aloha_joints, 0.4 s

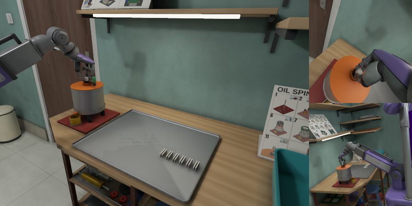R joints 10 115 92 7 -78 -8, 675 -75 229, 2 2 -100, 100 -1 2, 13, tips 16 34 122, 25 60 122, 6 63 123, -7 29 64, -17 31 57. Torso joints 483. Base. Camera 138 -869 484, 76 52 -39, 58 -81 3
[0.180, 2.013, 0.092, 0.121, -1.357, -0.147, 0.14, 0.016, 0.034, 0.122, 0.025, 0.060, 0.122, 0.006, 0.063, 0.123, -0.007, 0.029, 0.064, -0.017, 0.031, 0.057, 0.483, 0.000, 0.000, 0.000]

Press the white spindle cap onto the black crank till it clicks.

[0.180, 2.021, 0.095, 0.120, -1.365, -0.145, 0.32, 0.015, 0.026, 0.122, 0.024, 0.071, 0.123, 0.006, 0.070, 0.123, -0.008, 0.030, 0.070, -0.017, 0.031, 0.062, 0.483, 0.000, 0.000, 0.000]
